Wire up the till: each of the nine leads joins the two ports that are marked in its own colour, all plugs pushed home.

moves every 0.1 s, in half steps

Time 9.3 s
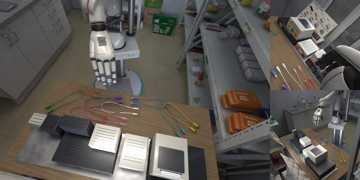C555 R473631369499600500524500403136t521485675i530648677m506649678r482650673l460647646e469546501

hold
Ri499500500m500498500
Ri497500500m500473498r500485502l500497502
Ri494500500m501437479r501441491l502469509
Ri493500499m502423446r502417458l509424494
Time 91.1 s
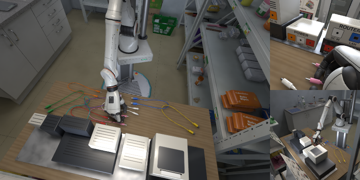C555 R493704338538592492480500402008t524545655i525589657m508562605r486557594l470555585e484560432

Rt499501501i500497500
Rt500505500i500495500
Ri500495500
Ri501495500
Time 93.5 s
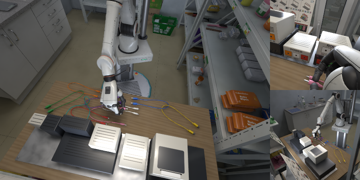C555 R490683339540591488475498403000t525553655i528577657m509564589r486560580l469560572e487552448

R478396510497512492500t503525485i504476484
R477398508496514491500t504526484i506475483
R475398509495514489500l500500501
R475400509497514488500
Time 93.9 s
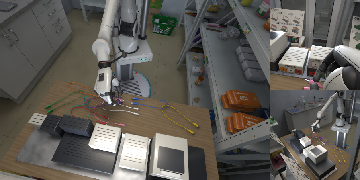C555 R486661340544587480465496406000t525553654i526577657m509564589r486561579l469560572e490547464

R475400509497514488500
R475398509495516489500
R475398509495516489500
R477398508495516489500
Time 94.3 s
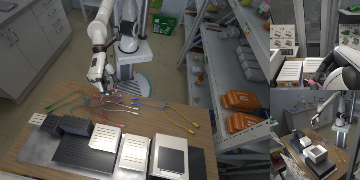C555 R480636341549582470452496412000t525553654i526577657m509564589r486561579l468560572e495545478

R475398509495518489500
R475400509494518487500
R476398507494518487500
R476398507494518487500
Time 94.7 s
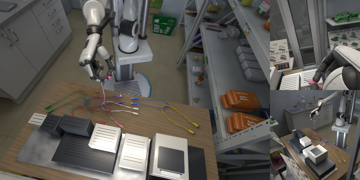C555 R475614342551575459440497420000t525553654i526577657m509564589r486561579l468560572e499546489

R472400509494518487500
R471400510494520487500
R471400510492520488500
R468402509492520488500
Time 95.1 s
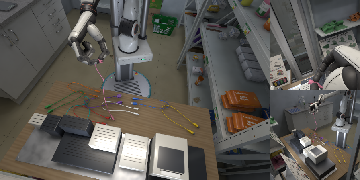C555 R469592344551568447429499430000t525553654i526577657m509564589r486561579l468560572e503547495

R465406512494520487500
R460404512494520487500
R455408511492520488500
R450412512492520488500
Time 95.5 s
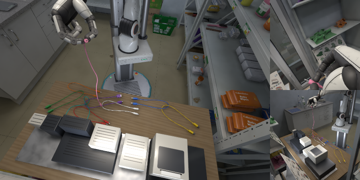C555 R459572346548560436419503442000t525553654i526577657m509564589r486561579l468560572e506548498

R445418515491520487500
R439422517491520487500
R435424517494520487500
R432426517494520487500
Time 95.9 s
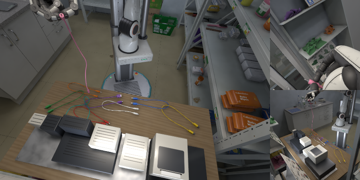C555 R445554349543551426411508454000t525553654i526577657m509564589r486561579l468560572e507547495

R426434518492520488500
R420442520492518488500
R415456521492518488500
R406466522492520488500
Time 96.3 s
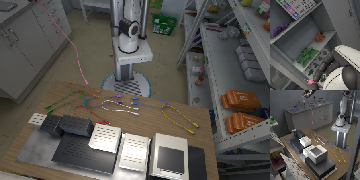C555 R427543353537543418407515466000t525553654i526577657m509564589r486561579l468560572e505546489

R405480523493518490500
R401488525493518490500t503524486i506476484l501500500
R402498522492518488500t503525486
R402500522492518488500t503526485i506475482
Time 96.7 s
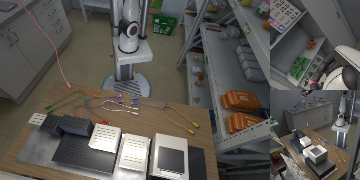C555 R405540358529536411405521478000t525553654i526577657m509564589r486561579l469560572e500545483

R400500523493518490500
R401500525494518492500t502523487i505477485
R401500525494516492500t503526485i506475482
R403500524494516492500
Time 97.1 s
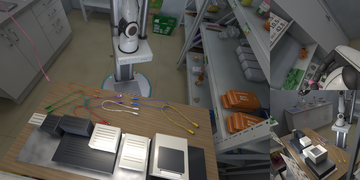C555 R383540363521531407405528487000t525553654i526577657m509564589r486561579l469560572e491545477

R403500524494516492500
R407500523496514493500
R426500518495510496500
R450498512496506498500
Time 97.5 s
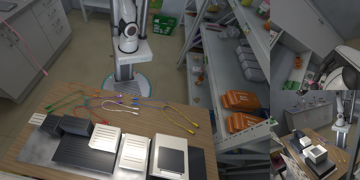C555 R364540368515527405405532494000t525553654i526577657m509564589r486561579l469560572e479547472

R477498506
R497498502500504500500t503524486i506476483
Rt502520489i504479487m500500499r499501498l500500499
Rt501516492i503483490m500501497r499501497l500501498
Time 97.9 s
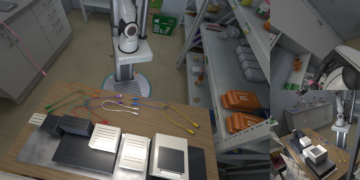C555 R362540368514527405405532495000t525553654i526577657m509564588r486561579l469560572e477547472

Rt501512494i503487492
Rm500500499r500501500l501500500
R503498498i499488493m500499502r500500501l501499501
R505498497
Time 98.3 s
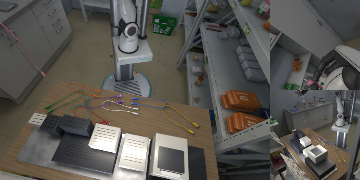C555 R362540368514527405405532496000t524553655i527577657m509564587r485562578l468560571e477547472

hold
hold
hold
hold
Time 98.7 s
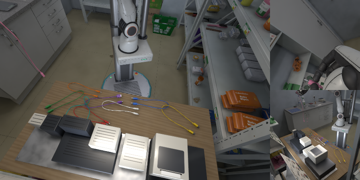C555 R362540368513527405405532496000t524553655i527577657m509564588r486562578l468560571e477547472

hold
R503526501
R504556499
R516580494502500499500t502513493i503486491m500500501r500500501l501500501
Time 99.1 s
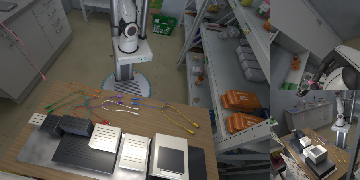C555 R362546367514527405405532496000t524553655i527577657m509564588r486562578l468560571e479547472

R527590489506500498500t502516492i503484490
R538598484511500498500t502519490i502481488
R544594483513500498500t502521488i501479486
R545592482515500497500t504524486i504477484
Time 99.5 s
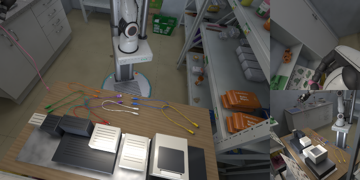C555 R371569364514534407406534498000t524553655i527577657m509564589r486561579l469560572e486546474

R545592482518500498500t505526485i505475482
R546592479518500498500
R547590481518500498500
R547592481518500495500
